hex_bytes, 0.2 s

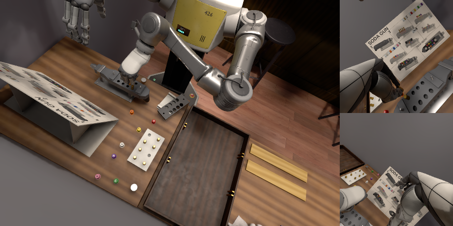R -152 392 449, 0 100 0, -35 0 -94, 104, tips 9 -10 133, 25 112 135, 7 113 135, -11 113 131. L -50 604 422, 1 100 0, 60 0 80, 0, tips 17 -38 134, 17 -61 135, 7 -49 68, -11 -47 60. Base. Camera 766, 17 89 42, 98 -19 0

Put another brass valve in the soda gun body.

7FB7FF8018008008000008008008008008008008008008008008008008A38498BB7EB80B81EFFF800800800800800800800800800800800800800800800
